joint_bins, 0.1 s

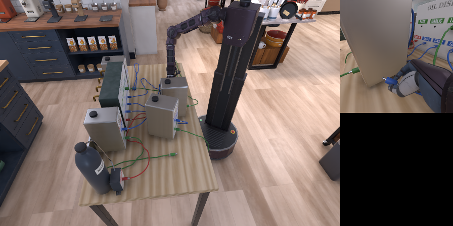R joints 28 65 -91 80 -105 -25 -133, 389 -305 924, 19 63 -75, 96 -27 3, 4, tips 15 28 104, 13 52 105, 6 38 53, -8 36 47, -18 35 42. Torso joints 910. Base. Camera 1358 199 1830, -61 -34 -71, -48 88 0

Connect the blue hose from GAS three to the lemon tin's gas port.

128 128 128 128 128 128 127 0 128 128 128 128 128 128 128 128 128 128 128 128 128 128 128 128 121 141 127
